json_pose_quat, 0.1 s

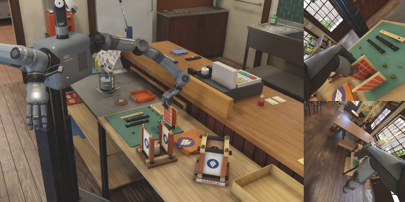R 417 -502 555, 0 -1 -100, 64 -77 0, 96, tips 17 -13 122, 29 106 123, 6 107 125, -18 107 121. L 450 476 180, 0 1 -100, 56 83 1, 0, tips 16 -38 124, 24 -56 125, 6 -55 124, -13 -41 58. Base. Camera 1273 -1203 1149, -44 78 -45, 87 50 2
{"right": {"position": [0.417, -0.502, 0.555], "rotation": [0.002, 0.941, 0.339, -0.001], "gripper": 0.096, "thumb": [0.017, -0.013, 0.122], "index": [0.029, 0.106, 0.123], "middle": [0.006, 0.107, 0.125], "ring": [-0.018, 0.107, 0.121]}, "left": {"position": [0.450, 0.476, 0.180], "rotation": [0.000, -0.295, -0.956, -0.003], "gripper": 0.000, "thumb": [0.016, -0.038, 0.124], "index": [0.024, -0.056, 0.125], "middle": [0.006, -0.055, 0.124], "ring": [-0.013, -0.041, 0.058]}, "base": [0.000, 0.000, 0.000]}

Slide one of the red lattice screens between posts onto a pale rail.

{"right": {"position": [0.417, -0.503, 0.554]}, "left": {"position": [0.468, 0.466, 0.225], "rotation": [0.000, -0.262, -0.965, -0.001], "thumb": [0.019, -0.060, 0.115], "index": [0.023, -0.044, 0.120], "middle": [0.006, -0.045, 0.120]}}
